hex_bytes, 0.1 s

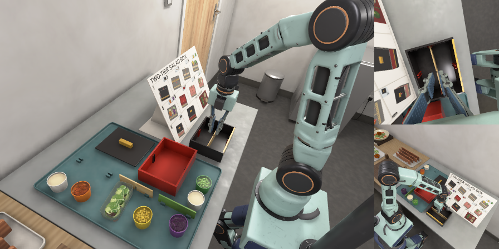R 186 580 682, 0 100 -1, 91 0 -42, 16. Base. Camera 663, 8 64 76, 99 -12 0

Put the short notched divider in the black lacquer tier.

7237A67D37FB7F672BE7D800800800
